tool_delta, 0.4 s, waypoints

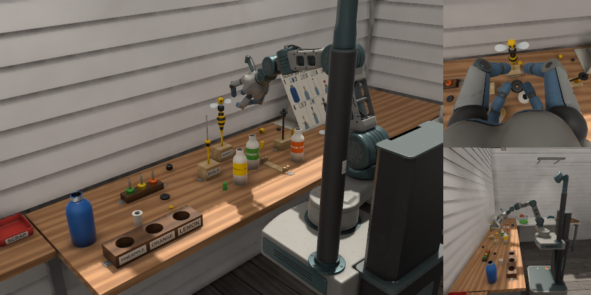R 61 559 1701, -42 64 64, 84 54 2, 41, tips 0 -30 158, 30 0 158, 0 30 158, -30 0 157. Base. Camera 859, -1 41 91, 100 3 0

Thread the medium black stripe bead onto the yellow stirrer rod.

R447412501506494492485t500500500i500500500m500495498r506500499 B500500500
